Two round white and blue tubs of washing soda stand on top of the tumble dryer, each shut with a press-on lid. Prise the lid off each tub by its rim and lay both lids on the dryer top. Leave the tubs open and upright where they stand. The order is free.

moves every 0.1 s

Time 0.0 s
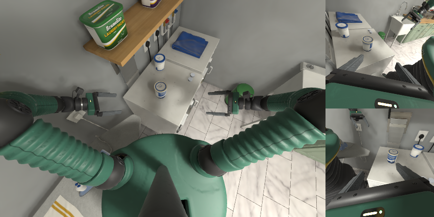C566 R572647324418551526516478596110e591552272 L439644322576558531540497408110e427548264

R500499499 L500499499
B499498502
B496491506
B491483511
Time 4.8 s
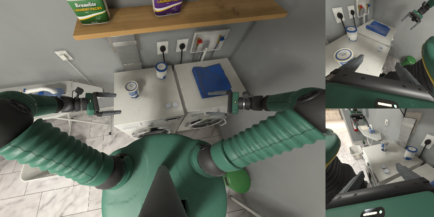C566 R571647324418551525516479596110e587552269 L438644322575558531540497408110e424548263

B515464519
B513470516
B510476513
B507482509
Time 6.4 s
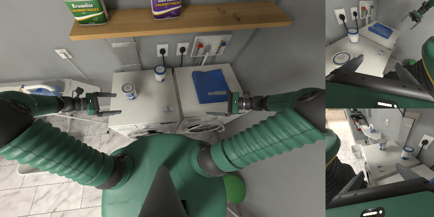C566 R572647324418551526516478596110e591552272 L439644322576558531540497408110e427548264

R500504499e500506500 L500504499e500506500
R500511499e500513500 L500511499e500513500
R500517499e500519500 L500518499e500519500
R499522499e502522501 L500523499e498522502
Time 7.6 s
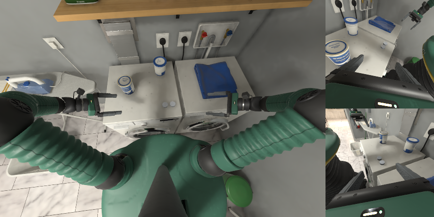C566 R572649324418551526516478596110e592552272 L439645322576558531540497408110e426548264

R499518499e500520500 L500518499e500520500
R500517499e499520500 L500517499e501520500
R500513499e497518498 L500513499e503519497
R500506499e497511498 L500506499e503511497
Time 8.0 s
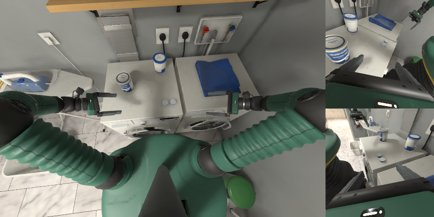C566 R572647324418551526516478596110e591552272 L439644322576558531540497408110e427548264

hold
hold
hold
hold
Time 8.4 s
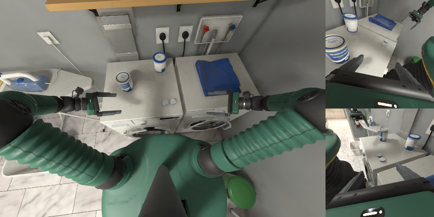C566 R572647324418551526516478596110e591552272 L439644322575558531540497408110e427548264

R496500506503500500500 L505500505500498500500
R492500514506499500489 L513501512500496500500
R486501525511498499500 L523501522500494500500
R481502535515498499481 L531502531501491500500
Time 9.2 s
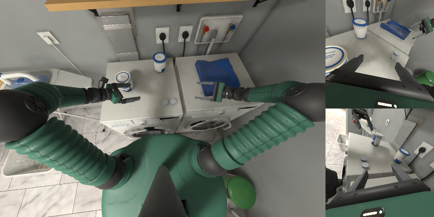C566 R558649349417542538510446583081e594558280 L460646344567557547558498418110e435546267

R475502544520499499500 L534504541501489500500
R476502544520498498491 L530506543501489500500
R475502544520498498500 L524508546501489500500
R475502544519499499492 L519510549501489500500
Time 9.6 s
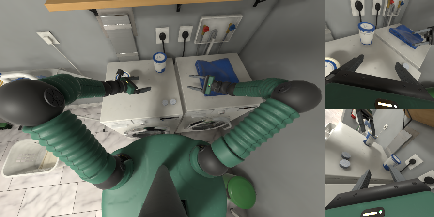C566 R548651368416531545506424565063e598568289 L473649363559557557570498428110e439550274

R475501544519499499500 L516511551501490501500
R476501544520498498491 L514512552501490501500
R476501543520498498500 L514511552501490500500
R475502543520499499491 L514511551501489500500
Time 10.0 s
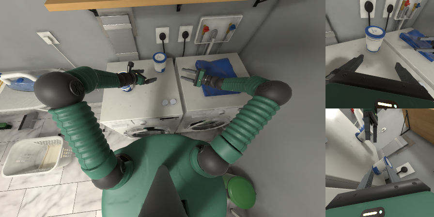C566 R537652387415519549503409541046e599581300 L480655385551557564579499439110e440558287

R475502543520499499500 L513510549502490500500
R475501542519498499491 L512509545502491501500
R476501540519498499500 L509507535501493501500
R478501537518499498500 L505504523501495500500
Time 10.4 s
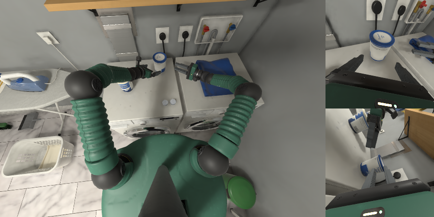C566 R527653405413506549501401514028e594599311 L486660403542557570586500449110e445568297

R483500528513500499500 L501500511
R488499517509500499500
R494499507
R498498501502501500497
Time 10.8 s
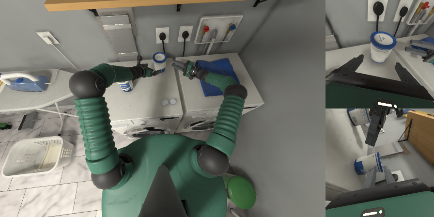C566 R522654414413500548500400500027e588609316 L487660406541556572587500451110e447570299

hold
hold
hold
R499498499
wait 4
R499497498 L499498498
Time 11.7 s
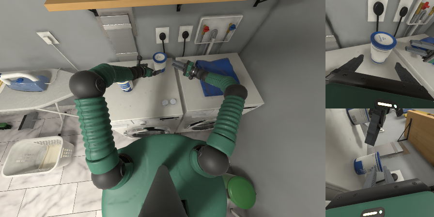C566 R522654414413500549500400500025e588609316 L487660406541556572587500451110e447570299

R499496498 L499497497
hold
hold
hold
R496499500 L501502503
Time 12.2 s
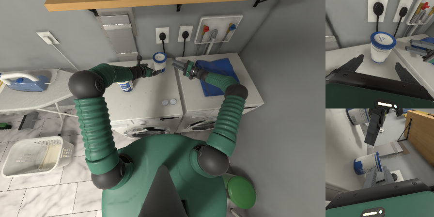C566 R522653414413500549500400500025e589608316 L487660406541556572587500451110e447569299

R494498501 L504506508500499500500
R491498503 L508512516
R489499504 L511516522
R487499505 L513519525
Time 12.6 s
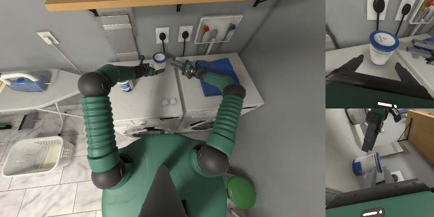C566 R519653415413500549500400500025e586609317 L490665413540557572587500451110e448577304

R486499506 L514520526
R487498506 L513519526
R487498504 L512517524
R491498503500500500500 L510514520
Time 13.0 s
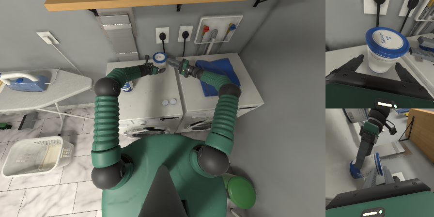C566 R514654418413500549500400500025e583611319 L495673423540557572587500451110e451593311

R494498502 L510510516
R497498500 L507506511
L504503505
L501501501
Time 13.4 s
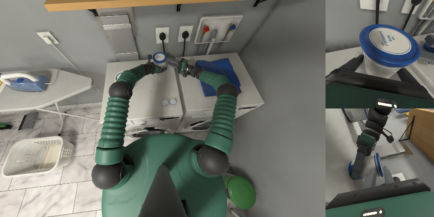C566 R512654419413500549500400500025e581612319 L499678429540557572587500451110e459601313

hold
hold
L499498498500500500460
L499498498500500500460
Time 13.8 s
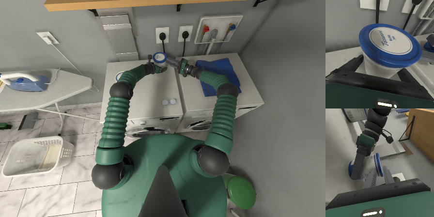C566 R512654419413500549500400500025e581612319 L499678430540557572587500451103e459601313

L500498498501500500460
L499498498501500500490
L499498498500500500490
L499498498500500500490
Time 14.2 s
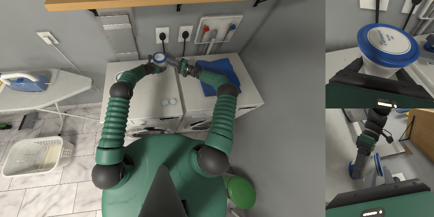C566 R512654419413500549500400500025e581612319 L499678430540557572587500451095e459601313

hold
hold
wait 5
L499497497
hold
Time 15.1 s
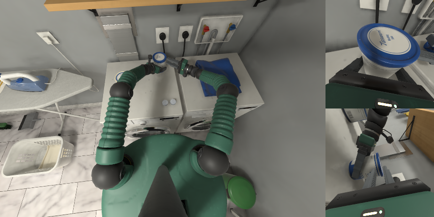C566 R512654419413500549500400500025e581612319 L499678430540557572587500451095e459601313

L499497498
hold
R498498498
R496498499
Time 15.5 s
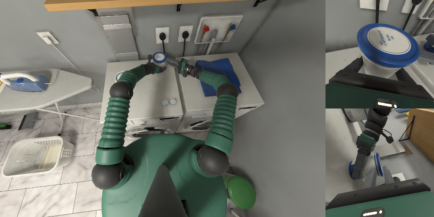C566 R512654419413500549500400500025e581611319 L499678430540557572587500451095e459601313

R495498501
R493497502
R492498501
R492498501
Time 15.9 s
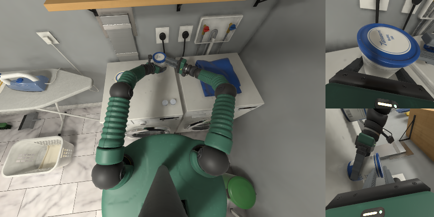C566 R510654420413500549500400500025e579612320 L499678430540557572587500451095e459601312

R494497501
hold
hold
R498497498500500500475
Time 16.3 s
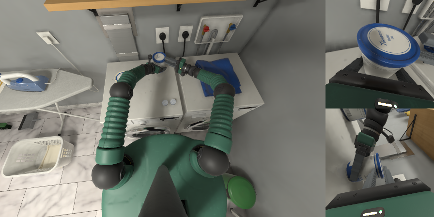C566 R508654421413500549500400500025e579613320 L499678430540557572587500452095e459601312

hold
R498497498
hold
R498498499500500499500
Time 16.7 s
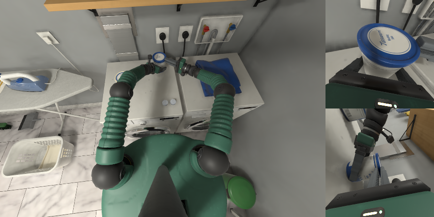C566 R508653421413500549500400500008e579613320 L499678430540557572587500452095e459601313

R498496499499500498500
R498494499498500496500
R497492499497500494500
R497488499497500493500
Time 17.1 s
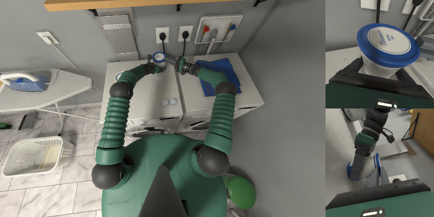C566 R508653421413505549496400503008e578608320 L499678429541557571588498452095e459601312

R496483499497500493500
R496481499496500493500
R496481499497500495500
R497484499
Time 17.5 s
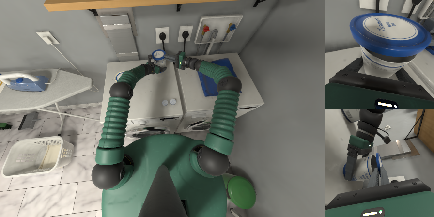C566 R507646421414517548486401508008e576598319 L499678430540557572587500451095e459601312

R499489499500500499500
hold
hold
hold
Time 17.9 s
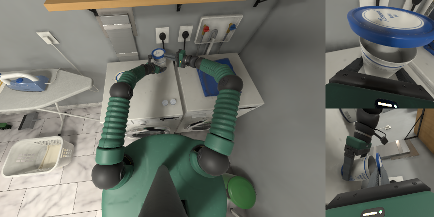C566 R507644421414518548485402509008e576596318 L499678430540557572587500451095e459601312

hold
R499498497
hold
hold
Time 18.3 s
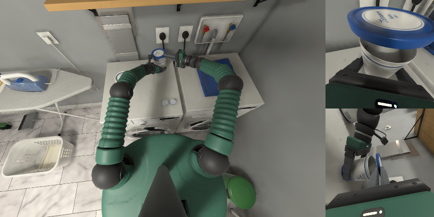C566 R507644421414517548485402508008e576596318 L499678430540557572587500451095e459601312

hold
R499497497 L499497497501500500515
R500496497
R500495497
R501495498 L497499497
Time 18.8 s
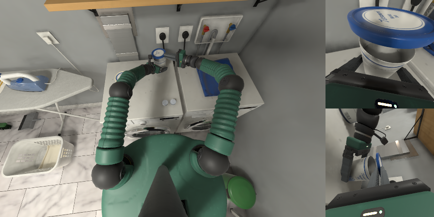C566 R507643421414517548485402508008e576596318 L499678430540556572587500451110e459601313

R501495498 L495496493
R501495498 L492491487
R501494497 L488483478
R501493497 L484477470e470466488
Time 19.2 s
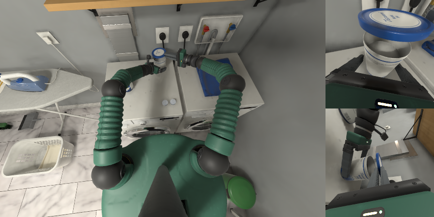C566 R508642421414517548485402509008e577594318 L497675427540556572587500451110e451594311

R500493497 L481473465499500500500e483457483
R500494496 L479472464
R498494492500500499500 L477470465
R492494487499501499500 L474470466
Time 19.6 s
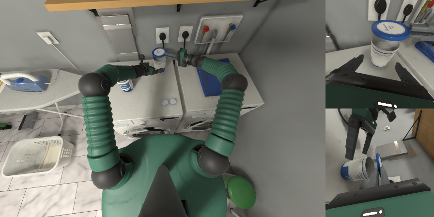C566 R508640419414518548484402508008e578592317 L487662412540557572588500452110e446575302

R481492479498503498500 L472469467499500500500
R473492470498504497500e499468486 L471469467
R468492463497504496500e498467484 L468473467
R466494462497504495500 L467478467498501500500
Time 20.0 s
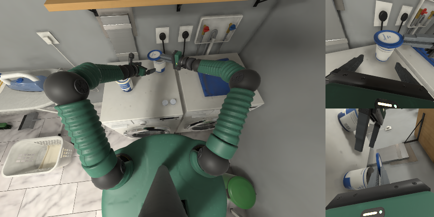C566 R500638410417521552482402512008e579579311 L477651401539557572588501452110e439561289

R467500465497504495500 L464486467e483482473
R471509470497504496500 L462491467498500501500e485485475
R477524477497504496500 L460494467e490486476
R483537485497504495500 L460495466498500500500
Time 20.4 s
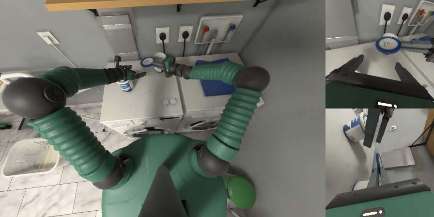C566 R487642396423530556476405518008e578574308 L460645386538559571588501452110e434553278

R486545490497505495500 L460495466498500500500
R488548492497505496500 L461495466
R491546494497505496500 L460495466498500500500
R493542495498504497500 L461497467
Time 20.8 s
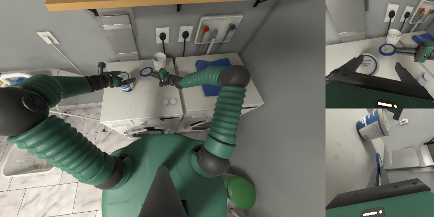C566 R482660393428536559472407523008e567579314 L445644373538560570588500452110e433548268

R497534496499503498500 L463505471498500501500
R500527497 L466515475
R503520497e500516507 L470525480
R504515497e503515506 L475530485499500500500
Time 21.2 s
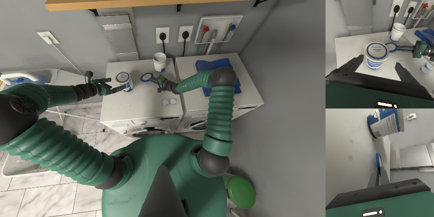C566 R481675392431538561471408525009e563586319 L428649361537562569588500452110e427549266

R504512497 L482526490
R502508498499500499510 L489517494
R501504499499500499508 L495508497
hold
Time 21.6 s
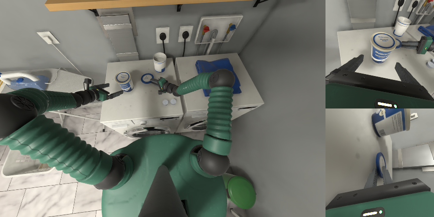C566 R482679391431539561471408525017e564589320 L423658358537562569588500452110e421554269

hold
hold
hold
R501498499 L500499499499500500500
